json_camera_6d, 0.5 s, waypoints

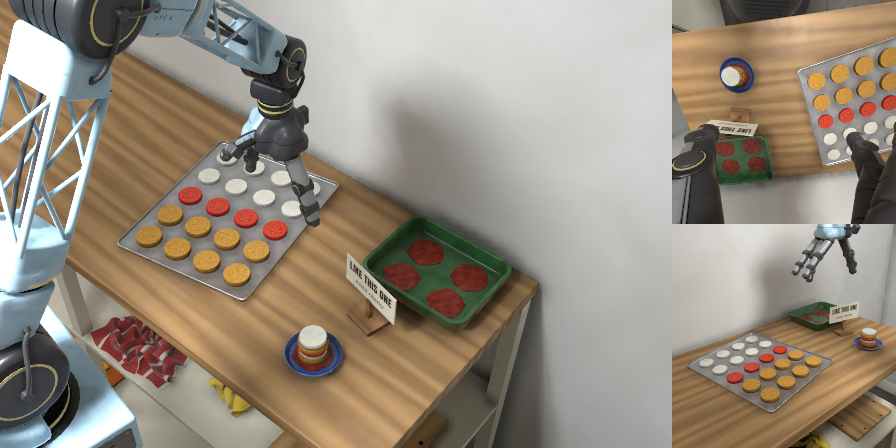R -102 -65 1533, -1 71 70, -64 -54 54, 152, tips 0 -93 176, 30 125 157, 0 90 178, -30 125 157. Base. Camera 2195, 1 -71 -70
{"arm": {"position": [-0.102, -0.065, 1.533], "rotation": [-0.765, 0.447, -0.464, -0.644, -0.542, 0.540], "gripper": 0.152, "thumb": [0.000, -0.093, 0.176], "index": [0.030, 0.125, 0.157], "middle": [0.000, 0.090, 0.178], "ring": [-0.030, 0.125, 0.157]}, "base": [0.000, 0.000, 0.000]}

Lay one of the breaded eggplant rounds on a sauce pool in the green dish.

{"arm": {"position": [-0.123, -0.055, 1.556], "rotation": [-0.671, 0.517, -0.532, -0.742, -0.476, 0.472], "gripper": 0.137, "thumb": [0.000, -0.080, 0.176], "index": [0.030, 0.124, 0.157], "middle": [0.000, 0.077, 0.178], "ring": [-0.030, 0.124, 0.157]}, "base": [0.000, 0.000, 0.000]}
